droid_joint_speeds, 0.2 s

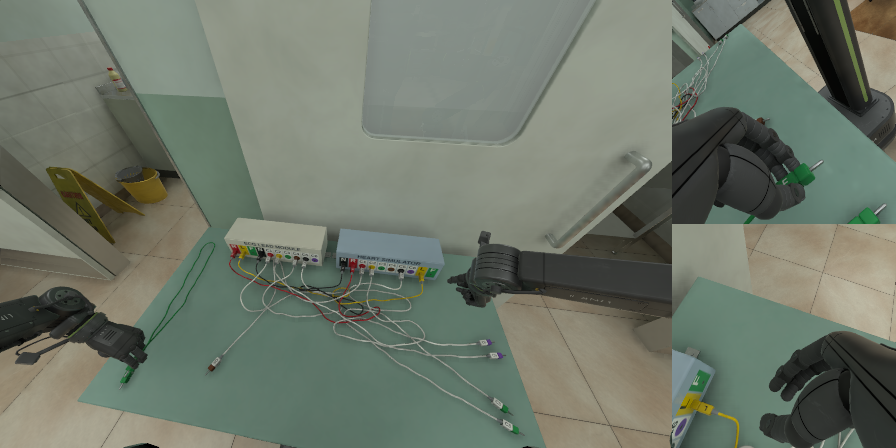R joints 102 70 -130 127 -126 70 4, 432 -309 172, 48 35 -80, -22 -84 -50, 19, tips 13 23 104, 20 55 106, 5 55 105, -8 34 55, -18 33 50. L joints 75 81 -123 74 -43 70 51, 277 497 69, -14 3 -99, 17 99 1, 8, tips 12 -29 104, 20 -49 105, 5 -49 105, -9 -34 48, -18 -34 43. Torso joints 802. Base. Camera 133 1 694, 70 0 -71, 1 -100 0

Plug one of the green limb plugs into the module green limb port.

[0.00, 0.00, 0.00, 0.01, 0.00, 0.00, 0.00, 0.76, 0.000, 0.000, 0.000, 0.000, 0.000, 0.000, 0.000, 0.000, 0.000, 0.000, 0.000, 0.000, 0.000, 0.000, 0.000, 0.08, -0.16, 0.04, 0.12, -0.39, 0.11, -0.16, 1.00, 0.000, 0.000, 0.000, 0.000, 0.000, 0.000, 0.000, 0.000, 0.000, 0.001, -0.004, -0.005, 0.000, 0.000, 0.000, 0.000, 0.000, 0.000, 0.00]
